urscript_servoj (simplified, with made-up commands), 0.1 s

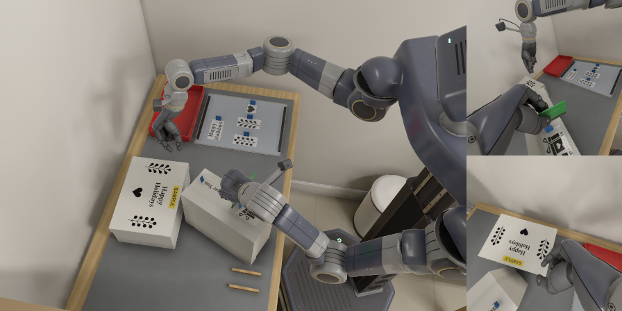R joints 46 86 -79 54 91 -77 44, 620 -304 238, -23 54 -81, 80 -37 -48, 8, tips 15 30 124, 15 64 125, 6 44 74, -10 40 66, -21 39 59. L joints -24 47 -2 91 32 -103 -3, 451 -105 276, -21 -22 -95, -62 79 -4, 1, tips 15 -38 124, 21 -53 125, 5 -55 125, -13 -54 121, -28 -51 109. Torso joints 676. Base. Camera 587 379 1209, -12 -53 -84, -98 21 1
right: servoj([0.8086, 1.5012, -1.3875, 0.9509, 1.5796, -1.3508, 0.7758])
right: rq_move(233)
right: set_thumb([0.015, 0.030, 0.124])
right: set_index([0.015, 0.064, 0.125])
right: set_middle([0.006, 0.044, 0.074])
right: set_ring([-0.010, 0.040, 0.066])
right: set_little([-0.021, 0.039, 0.059])
left: servoj([-0.4221, 0.8256, -0.0374, 1.5887, 0.5626, -1.8007, -0.0474])
left: rq_move(252)
left: set_thumb([0.015, -0.038, 0.124])
left: set_index([0.021, -0.053, 0.125])
left: set_middle([0.005, -0.055, 0.125])
left: set_ring([-0.013, -0.054, 0.121])
left: set_little([-0.028, -0.051, 0.109])
set_torso([0.676])
set_base([0.000, 0.000, 0.0000])

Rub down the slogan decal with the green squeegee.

right: set_index([0.015, 0.063, 0.125])
right: set_middle([0.006, 0.043, 0.074])
right: set_ring([-0.010, 0.040, 0.065])
left: servoj([-0.4142, 0.8037, -0.0334, 1.6319, 0.5697, -1.8257, -0.0429])
left: rq_move(255)
left: set_thumb([0.016, -0.054, 0.118])
left: set_index([0.020, -0.042, 0.121])
left: set_middle([0.005, -0.054, 0.125])
left: set_ring([-0.012, -0.053, 0.121])
left: set_little([-0.029, -0.051, 0.109])
set_base([0.000, 0.000, -0.0004])
